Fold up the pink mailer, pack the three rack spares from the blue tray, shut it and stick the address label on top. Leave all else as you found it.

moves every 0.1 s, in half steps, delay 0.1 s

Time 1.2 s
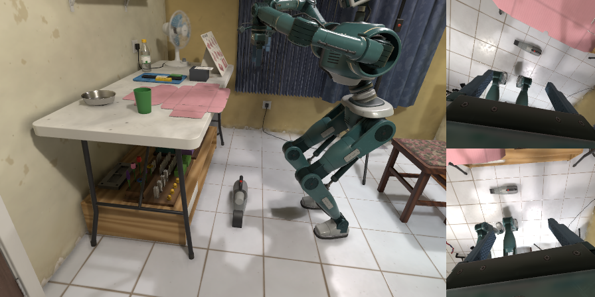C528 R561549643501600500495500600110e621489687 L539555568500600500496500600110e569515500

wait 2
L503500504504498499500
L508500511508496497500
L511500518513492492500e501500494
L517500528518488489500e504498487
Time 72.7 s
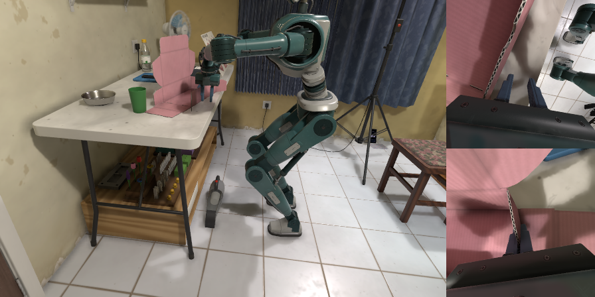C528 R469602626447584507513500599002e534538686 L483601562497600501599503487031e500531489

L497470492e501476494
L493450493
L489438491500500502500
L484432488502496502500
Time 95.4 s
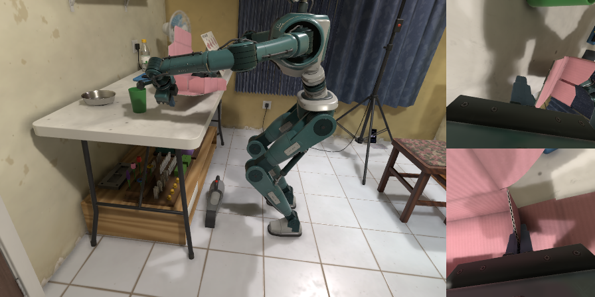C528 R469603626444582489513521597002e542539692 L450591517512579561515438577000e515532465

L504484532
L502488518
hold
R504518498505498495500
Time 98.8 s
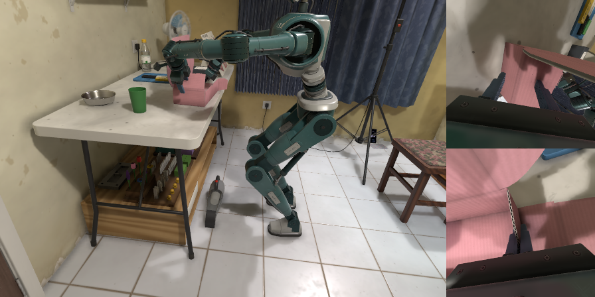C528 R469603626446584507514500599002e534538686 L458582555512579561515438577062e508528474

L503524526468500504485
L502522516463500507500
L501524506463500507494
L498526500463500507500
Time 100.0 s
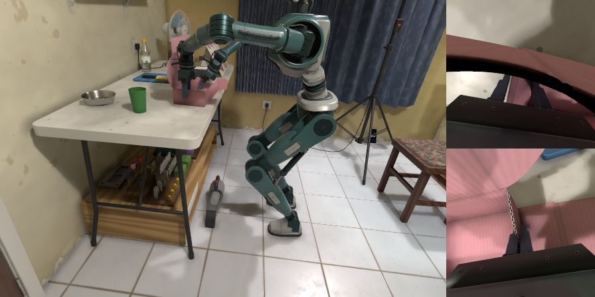C528 R469603626446584507514500599002e534538686 L459597559493600501519500598044e498516497

L497530488505500524485
L497522488503500522500
L496518486502500518488
L496516480e504496487
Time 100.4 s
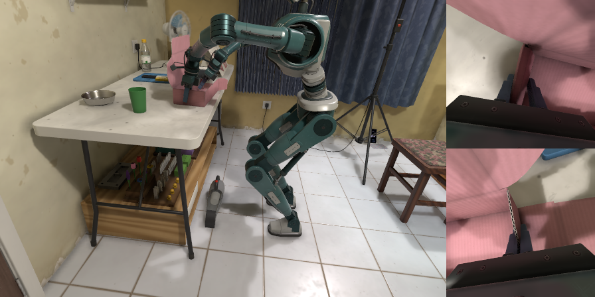C528 R469603626446584507513500599002e534538686 L458600557477597506520499598027e500516492

L495518476498498502490
R502520502499500494500 L495520476494498499490
L495520476492498499490
L495520476492498499490
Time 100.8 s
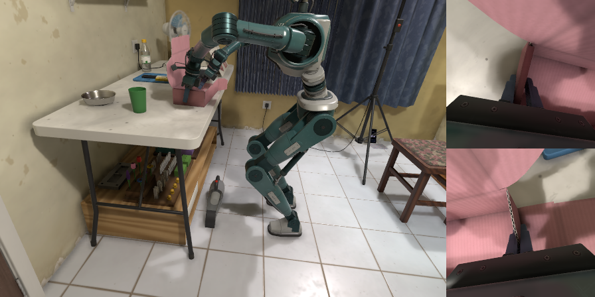C528 R469603625447584507513500599002e534538685 L458600556476597508519497598019e500515490

L495520476492498499490
L496520480494500499492
L496520482494500499493
L496520484494498497494
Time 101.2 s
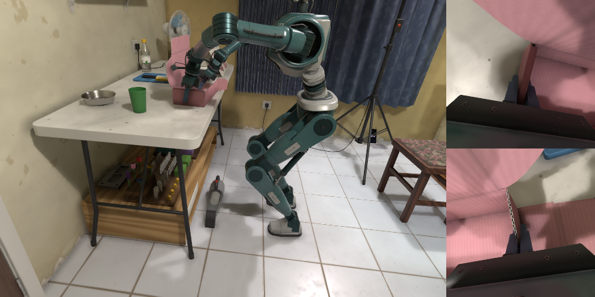C528 R469603625447584507512500599002e534538685 L458600555475597507520498598010e501515490

L498518486496498497495
L498518486496498497495
L498518486496498497495
hold
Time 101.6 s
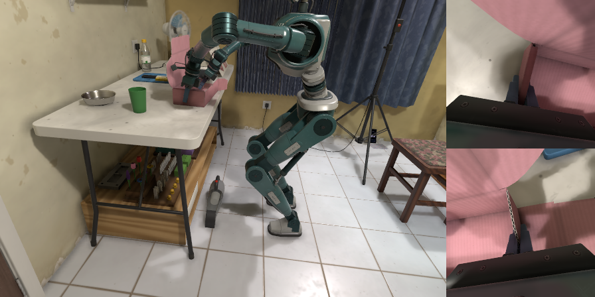C528 R469603625447584507512500599002e534538685 L458600555475597506520499598009e500515490

L497518488498498500507
R501510506 L497516492499498510500
R501500506 L499514494503498522500
L500514496503498528500
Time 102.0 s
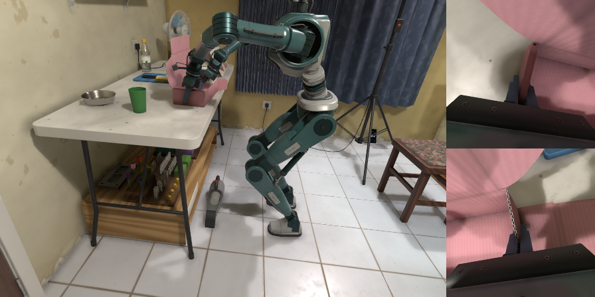C528 R470602625448585506512500599002e534538686 L457601554467594506520500598010e501514489

R500500504 L502516498505498526500
L502524498504498516500
L504532498e497514504
L503536496
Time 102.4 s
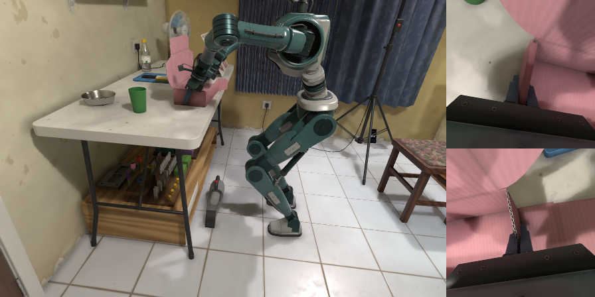C528 R470602625449586506512500599002e534537685 L457601555456589509519500598010e501516487

L503542496
hold
hold
L502538496
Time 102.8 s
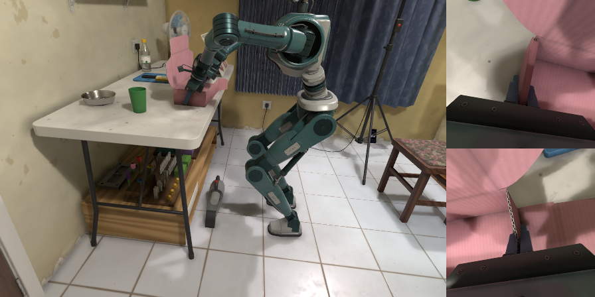C528 R470602625449586506512500599002e534537685 L458602555457590509519500598010e501515488

hold
hold
hold
L502528498500500502490
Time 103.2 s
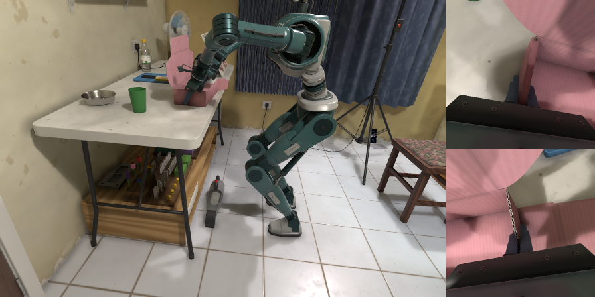C528 R470602625449586506512500599002e534537685 L458602555457590509519500598010e501515488

R497502504500502500524 L502518500500500500500
R498502502
R502498498500500500500 L502516500
R505484495500498500500
